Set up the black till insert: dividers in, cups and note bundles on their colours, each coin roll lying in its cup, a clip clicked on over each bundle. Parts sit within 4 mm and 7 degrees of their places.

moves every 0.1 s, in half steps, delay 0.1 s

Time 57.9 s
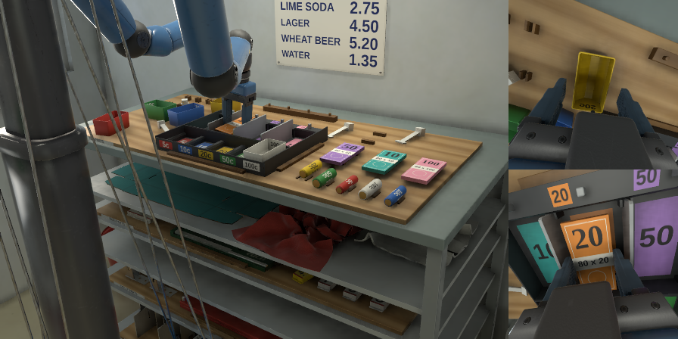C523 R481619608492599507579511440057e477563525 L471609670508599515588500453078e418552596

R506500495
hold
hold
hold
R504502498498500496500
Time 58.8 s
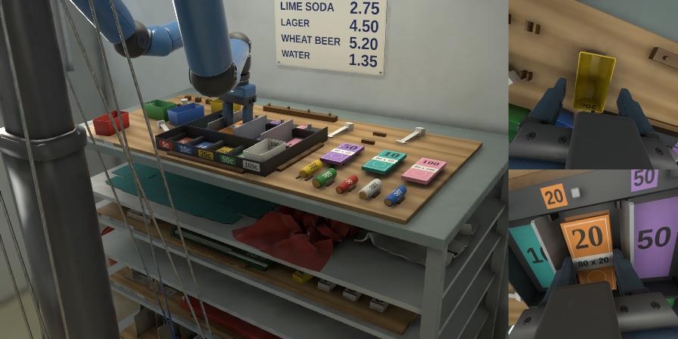C523 R482621608496600504580506440057e476562526 L471609670508599515588500453078e418552597

R500508500496500495500
R500508500498500496500
R498508499
R498508499
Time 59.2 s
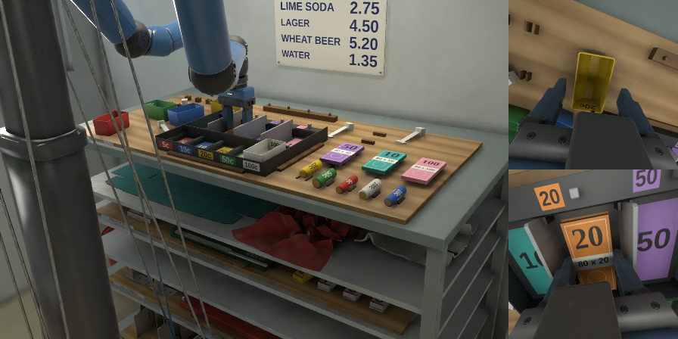C523 R483624608500600500580500440057e476561528 L471609670508599515588500453078e419552596

R500508500
hold
R500502500500500500510
R500500500500500500503
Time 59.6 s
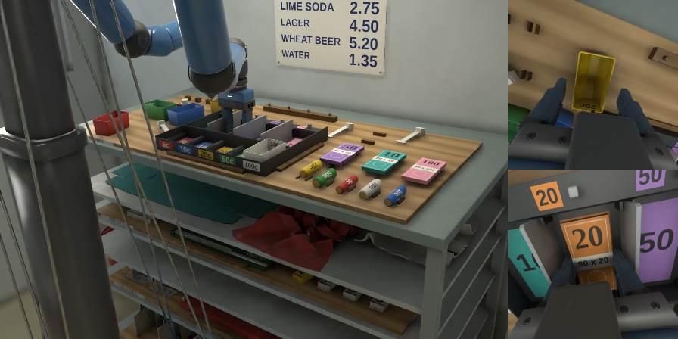C523 R482625608500600500580500440057e476561528 L471609670508599515588500453078e418552596

hold
R500496500
R500494500
R500490500
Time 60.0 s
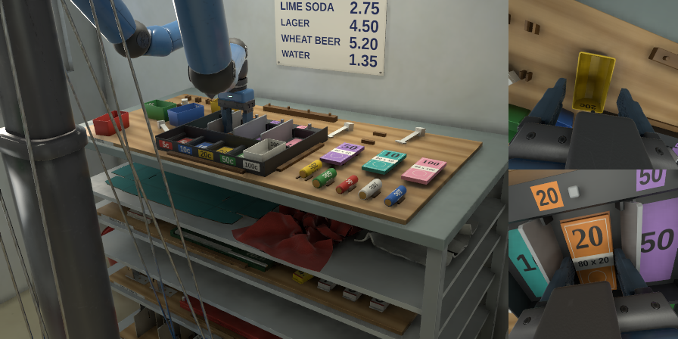C523 R482625608500600500580500440059e476561528 L471609670508599515588500453078e418553597

R500486500
R500486500
R500486500
R500488500
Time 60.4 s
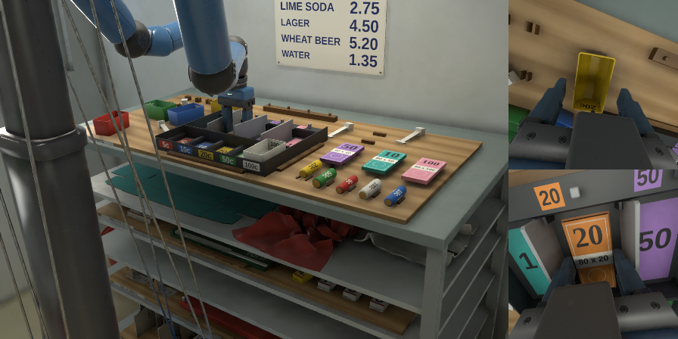C523 R482623608500600500580500440059e476561528 L471609670508599515588500453078e418553597

R500490500
R500492500
hold
hold
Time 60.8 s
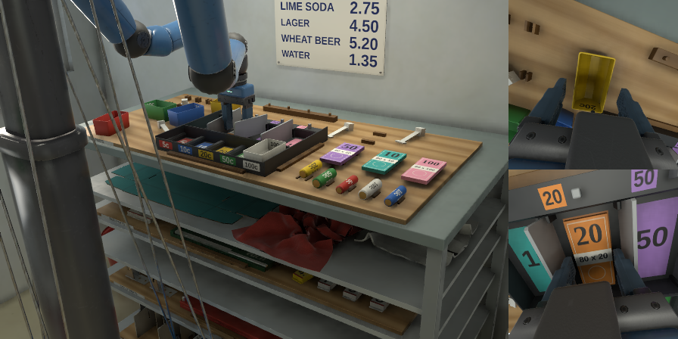C523 R483621608500600500580500440060e476561528 L471609670508599515588500453078e418552596

hold
R498500499500500500490
hold
hold
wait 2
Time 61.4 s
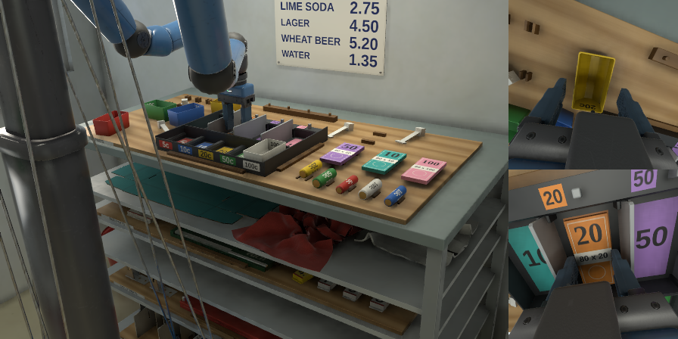C523 R482621608500600500580500440050e476561528 L471609670508599515588500453078e418552596

hold
R501488498
R501468498
R502444497
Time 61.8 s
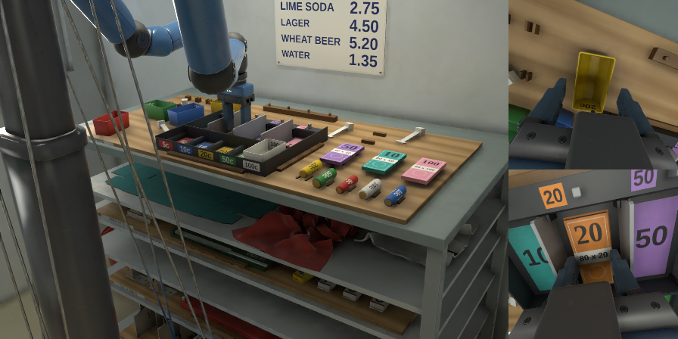C523 R482620608500600500580500440050e476561528 L471609670508599515588500453078e418552597

R508426493
R529434479
R557464458
R578490444500500500526
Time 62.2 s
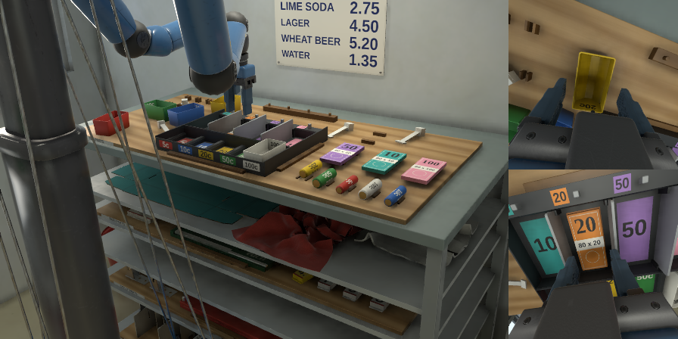C523 R485607606500600501580500440050e476562527 L471609670508599515588500453078e418552597

R584502439
R586504437
R584504439498498499500
R583504440
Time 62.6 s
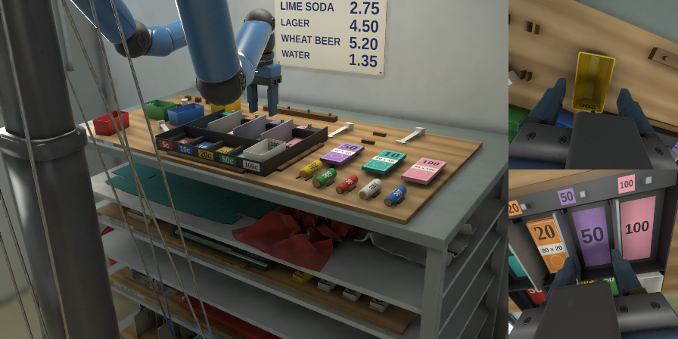C523 R503606593499600501580501440061e481565518 L471609670508599515588500453078e418552596

R583504440
R584504439
R584506439
R584506439
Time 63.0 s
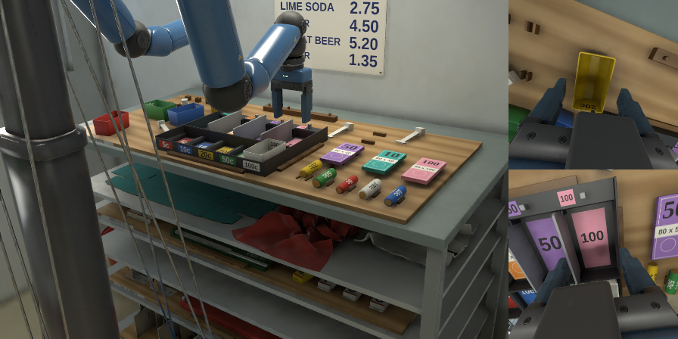C523 R524607578500600501581501441076e486567510 L471609670508599515588500453078e418552597

R584504439
R584504439
R583504440500498500500
R583504440
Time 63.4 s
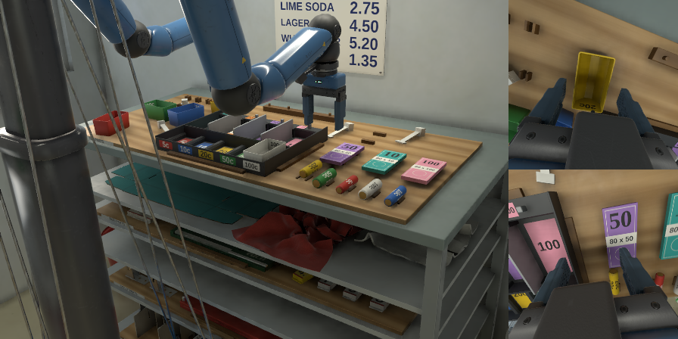C523 R541608566500600501581501441076e489567507 L471609670508599515588500453078e418552597

R583504440
R583502440
R581502443
R565502454
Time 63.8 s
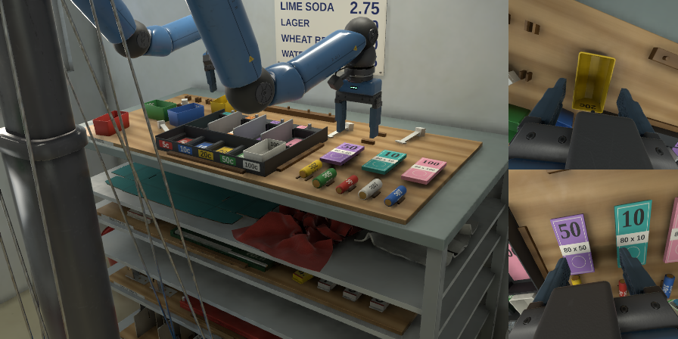C523 R561609551499600501581501442076e499565505 L471609670508599515588500453078e418553597

R541502469
R526500482
R518500486
R513500490
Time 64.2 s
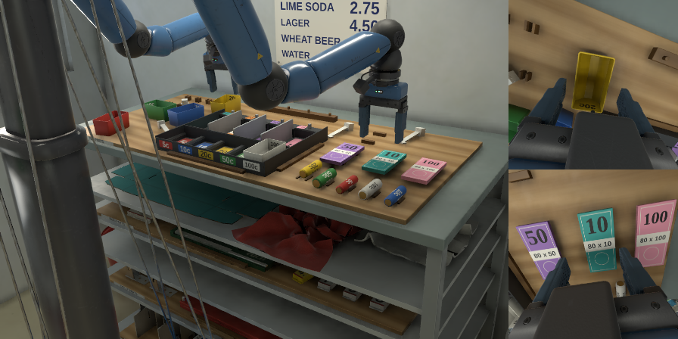C523 R570609545499600501581501442076e502564505 L471609670508599515588500453078e418553596

hold
hold
hold
R500494500 L500494500
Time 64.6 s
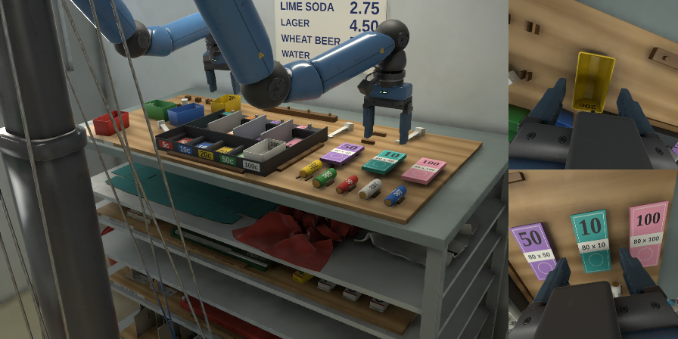C523 R572610543500600500581501442076e503564505 L471609670508599515588500453078e418552597

R500482500e498484499 L500482500e498484499
R500468500e498466499 L500468500e498468499
R498462499e497460500 L498462499e498460499
R498470499e497468500 L498470499e498468499
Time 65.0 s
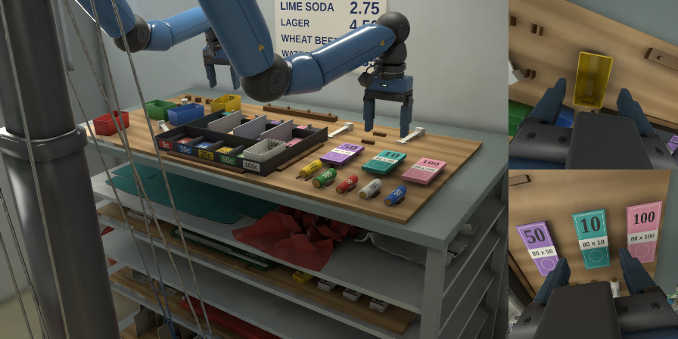C523 R572604544500600500581500442076e503560505 L471604670508599515588500453078e418549597

R498484499e498482499 L500484500e498484499
L500496500
hold
hold
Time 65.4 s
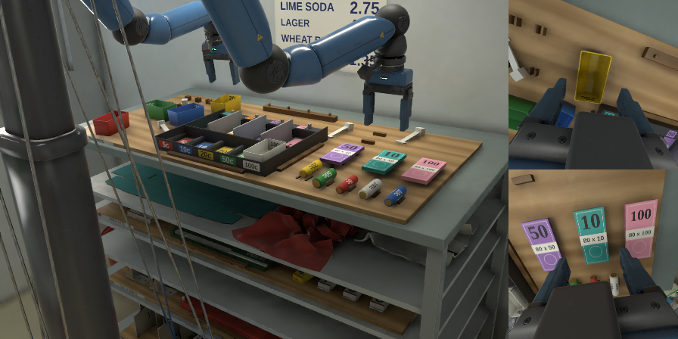C523 R571602543500600500581501442076e503556505 L471601670508599515588500453078e418545596

hold
R500520500 L498518499
R500542500498498499500 L498538499501498498500
R499558502 L498544499
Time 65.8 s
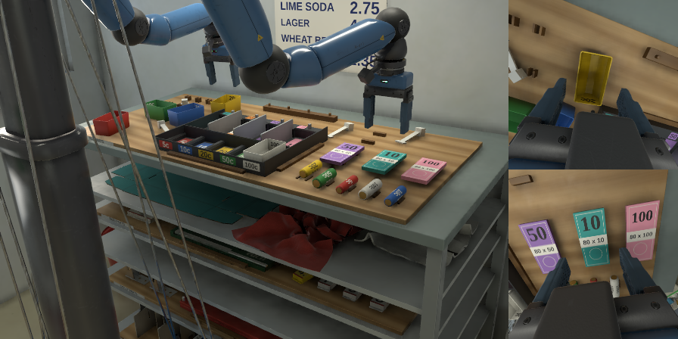C523 R572606543500600500582500442076e502556505 L471606670508598515588500453078e418545596

R499562502 L500538500
R500554500 L500522500
R500538500
R500518500
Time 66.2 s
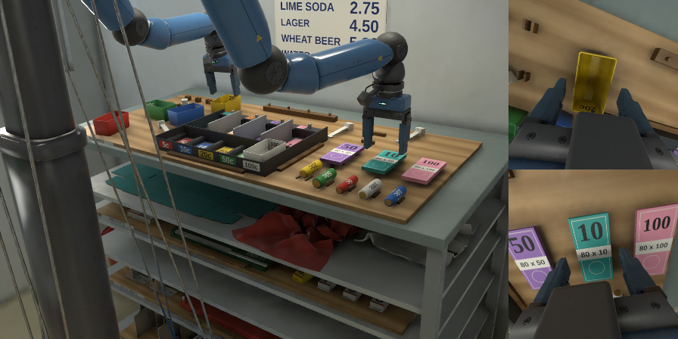C523 R572618544500600500582500442076e502556505 L471611670508598516588500453078e418545596

R498504499
hold
hold
R500500500 L499516502
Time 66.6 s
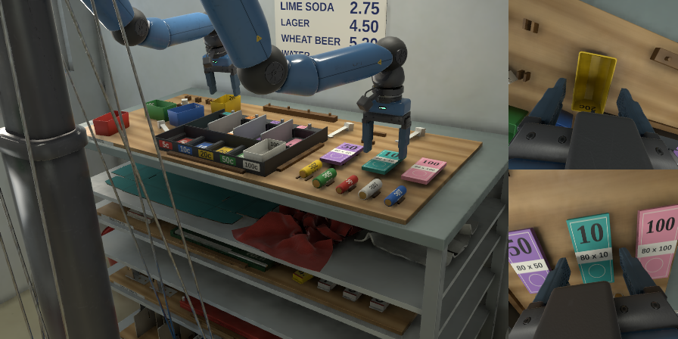C523 R572619544500600500582500442076e502556505 L471611669508598516588500453078e418545596

L499530502
L500534500
L500528500
L500516500
